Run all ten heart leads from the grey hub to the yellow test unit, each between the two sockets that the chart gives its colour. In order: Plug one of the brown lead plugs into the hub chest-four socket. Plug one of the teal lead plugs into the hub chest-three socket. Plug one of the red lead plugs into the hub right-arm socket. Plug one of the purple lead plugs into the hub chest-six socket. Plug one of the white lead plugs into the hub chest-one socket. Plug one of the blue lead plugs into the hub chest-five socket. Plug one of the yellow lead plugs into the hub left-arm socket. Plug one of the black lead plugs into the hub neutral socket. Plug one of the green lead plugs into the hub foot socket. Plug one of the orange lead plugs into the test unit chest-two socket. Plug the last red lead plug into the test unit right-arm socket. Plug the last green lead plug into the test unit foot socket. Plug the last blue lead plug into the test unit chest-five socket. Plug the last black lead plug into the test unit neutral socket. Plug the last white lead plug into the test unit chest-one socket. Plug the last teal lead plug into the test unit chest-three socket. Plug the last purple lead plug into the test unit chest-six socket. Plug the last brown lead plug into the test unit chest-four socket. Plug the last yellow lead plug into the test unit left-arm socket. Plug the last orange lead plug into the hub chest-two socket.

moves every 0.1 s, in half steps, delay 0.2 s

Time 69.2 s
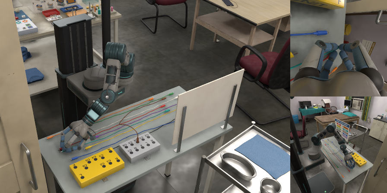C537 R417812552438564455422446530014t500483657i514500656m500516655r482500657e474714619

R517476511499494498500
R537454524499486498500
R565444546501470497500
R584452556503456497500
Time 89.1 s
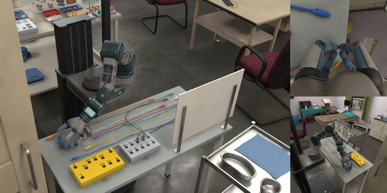C537 R412814561437564456422446531015t500482657i515500656m500516655r482500657e470713622

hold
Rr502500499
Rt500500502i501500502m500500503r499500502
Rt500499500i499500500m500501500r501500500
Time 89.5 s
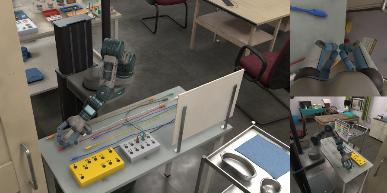C537 R412812561437564456422446531013t500484656i515500656m500516655r485500656e470711624

Rt500501500i498500500m500499500r502500500
R503486507t500492501i509500501m500508501r491500501
R509464518496500501500t500492501r491500501
R519458531
R527476541500500500500
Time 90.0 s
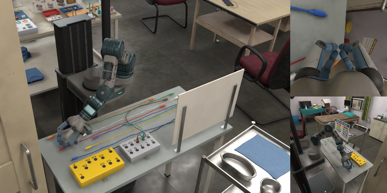C537 R412811562437564456422446531016t500483657i515500657m500517656r484500656e471711625

R523494536504502499500
R512500521
R505500507502500499500
hold
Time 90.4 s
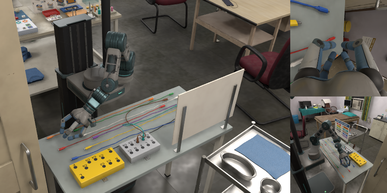C537 R416805569437564455422446532029t500476657i524500658m500524658r476500657e474706633

hold
R500500500
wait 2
R491510487
R481520473
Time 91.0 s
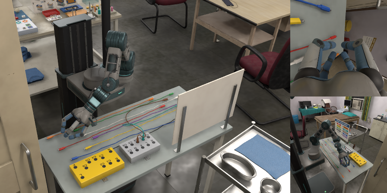C537 R417805570438564456422446531029t500476657i524500658m500524658r476500657e474705634

R474534461
R473540459e480540454
R480542469
R490536485
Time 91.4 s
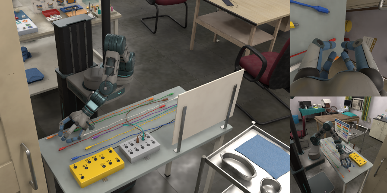C537 R414809565437564456422446531029t500476657i524500658m500524658r476500657e472709628

R498524494
R499512498
R500506500
Rt500505500i494500500m500494500r505500500
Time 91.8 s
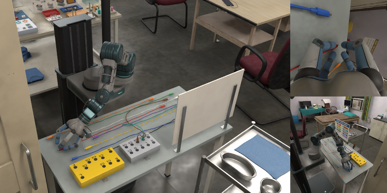C537 R411817561437564456422446531029t500476657i524500658m500524658r476500657e469715621

R500504500
R500504500t500505500i494500500m500494500
R500504500i498500499m500498499
R500504500t500503498i495500497m500495497r504500498
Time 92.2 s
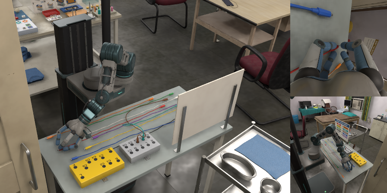C537 R411818561438564456422446531022t500480658i520500658m500521658r479500657e469716621

R500504500i496500498
R500504500t500503499i496500499m500496499r504500499
R500504500r504500499
R500506500
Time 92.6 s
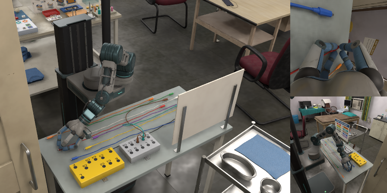C537 R411818561438564456422446531014t500482657i515500656m500516656r482500657e469716620

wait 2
R500508500
hold
R500506500
R500502500
R500492500
R500482500
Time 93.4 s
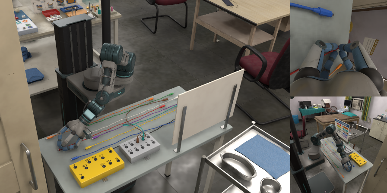C537 R411818561437564456422446532012t500483657i513500656m500514656r483500657e469716620

R500470500
R500466500
R500476500
R498490501
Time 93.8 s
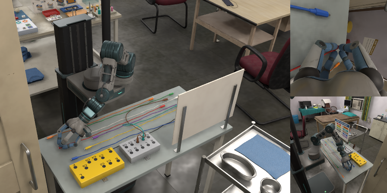C537 R411814561438564456422446531012t500482657i513500656m500514656r482500657e470714622

hold
hold
hold
R520476507500494500500
R543454518499484498500
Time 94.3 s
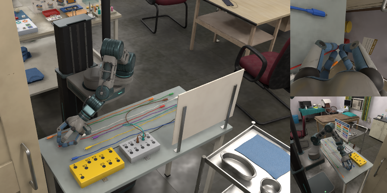C537 R411812561438564456422446531012t500482657i513500656m500514656r482500657e470712624

R576446535501468497500
R596452542501456497500
R603458544503448497500
R602464542503446497500
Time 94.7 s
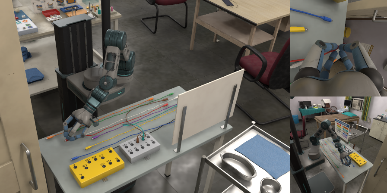C537 R422803565446565446417447518012t500482657i513500656m500514656r482500657e473705635

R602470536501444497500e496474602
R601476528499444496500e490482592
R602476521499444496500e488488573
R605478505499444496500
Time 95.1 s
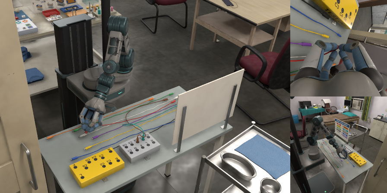C537 R445796573471566431416448485012t500482657i513500656m500514656r482500657e475696657

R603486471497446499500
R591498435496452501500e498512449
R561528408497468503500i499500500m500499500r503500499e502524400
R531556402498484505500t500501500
